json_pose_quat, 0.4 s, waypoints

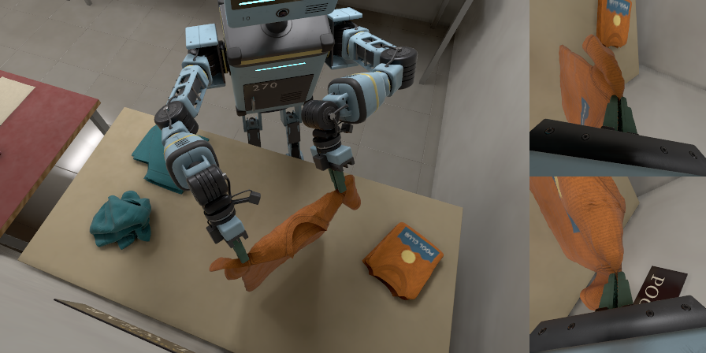R 742 -218 455, 61 21 -77, 69 35 64, 3. L 607 67 455, 61 20 -77, 68 36 64, 3. Base. Camera 935 -174 1239, -45 5 -89, 18 98 -3
{"right": {"position": [0.742, -0.218, 0.455], "rotation": [0.211, 0.504, 0.794, 0.268], "gripper": 0.003}, "left": {"position": [0.607, 0.067, 0.455], "rotation": [0.215, 0.500, 0.796, 0.264], "gripper": 0.003}, "base": [0.000, 0.000, 0.000]}

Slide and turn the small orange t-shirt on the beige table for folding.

{"right": {"position": [0.775, -0.197, 0.454], "rotation": [0.235, 0.521, 0.754, 0.325], "gripper": 0.001}, "left": {"position": [0.661, 0.097, 0.454], "rotation": [0.238, 0.516, 0.758, 0.321], "gripper": 0.002}}
